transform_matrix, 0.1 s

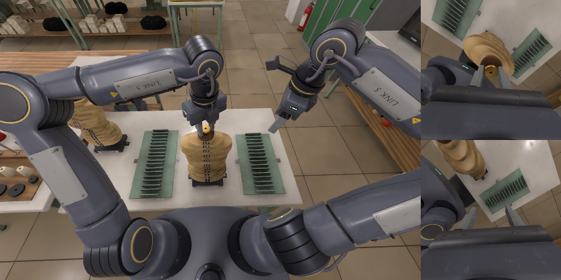R 359 -208 420, 7 14 -99, 88 -47 0, 66. L 361 0 383, 0 0 -100, 52 -85 0, 31. Base. Camera 44 -3 788, 56 -2 -83, -3 -100 0
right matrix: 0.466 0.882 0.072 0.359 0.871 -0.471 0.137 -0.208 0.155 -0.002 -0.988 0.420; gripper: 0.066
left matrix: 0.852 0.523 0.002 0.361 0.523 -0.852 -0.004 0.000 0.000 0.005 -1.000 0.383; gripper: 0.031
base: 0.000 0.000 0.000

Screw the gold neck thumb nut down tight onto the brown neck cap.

right matrix: 0.466 0.882 0.071 0.359 0.871 -0.471 0.137 -0.208 0.154 -0.001 -0.988 0.420
left matrix: 0.994 0.105 -0.001 0.359 0.105 -0.994 -0.004 0.001 -0.001 0.004 -1.000 0.383; gripper: 0.001
